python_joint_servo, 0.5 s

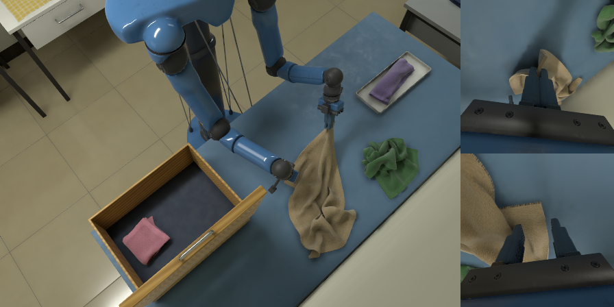R joints -10 24 79 21 -103 -95, 558 -55 853, -6 34 -94, -94 -33 -6, 45. L joints 8 8 118 21 -104 -82, 525 198 945, 37 -31 -88, 93 17 33, 4. Torso joints 677. Base. Camera 952 -582 2425, -37 23 -90, 64 76 -7
right.servo_j([-0.171, 0.419, 1.386, 0.363, -1.794, -1.664])
right.gripper.move(0.045)
left.servo_j([0.138, 0.135, 2.054, 0.375, -1.818, -1.434])
left.gripper.move(0.004)
torso.move(0.677)
base.move(0.000, 0.000, 0.000)

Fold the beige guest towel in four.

right.servo_j([-0.170, 0.425, 1.320, 0.360, -1.746, -1.701])
right.gripper.move(0.039)
left.servo_j([0.138, 0.136, 2.052, 0.375, -1.819, -1.437])
left.gripper.move(0.000)
